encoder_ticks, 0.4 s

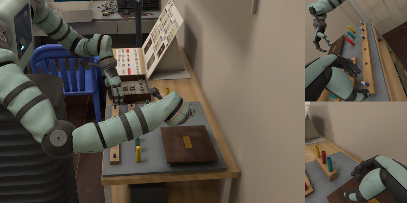R joints 38 33 -14 76 103 -80 23, 551 -168 87, -26 59 -77, 91 42 0, 31, tips 13 18 105, 20 61 105, 5 61 106. L joints 32 33 -45 124 67 -89 34, 356 31 59, 0 -1 -100, -49 87 0, 36, tips 13 -15 104, 20 -64 105, 6 -64 105. Torso joints 286. Base. Camera 391 -1082 661, 8 87 -48, 100 -9 0
2476,2426,1889,2916,3216,1134,2312,31,13,18,105,20,61,105,5,61,106,2407,2424,1541,3460,2810,1039,2434,36,13,-15,104,20,-64,105,6,-64,105,286,0,0,2048

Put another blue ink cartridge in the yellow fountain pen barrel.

2476,2427,1889,2916,3216,1134,2312,31,13,17,104,20,62,105,5,61,106,2391,2418,1532,3443,2783,1060,2414,23,13,-21,104,20,-57,105,6,-55,105,286,0,0,2048
